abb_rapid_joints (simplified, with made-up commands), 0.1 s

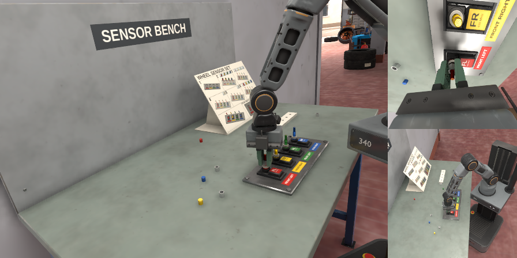R joints 29 37 118 -1 24 107, 401 -188 56, 0 0 -100, -71 71 0, 13. Torso joints 545. Base. Camera 794 404 435, -28 -90 -34, -93 34 -13
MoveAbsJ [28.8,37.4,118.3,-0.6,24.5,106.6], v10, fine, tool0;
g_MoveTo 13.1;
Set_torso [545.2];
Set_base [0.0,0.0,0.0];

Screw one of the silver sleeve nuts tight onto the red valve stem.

MoveAbsJ [28.8,37.6,118.0,-0.3,24.7,132.3], v20, fine, tool0;
g_MoveTo 0.0;
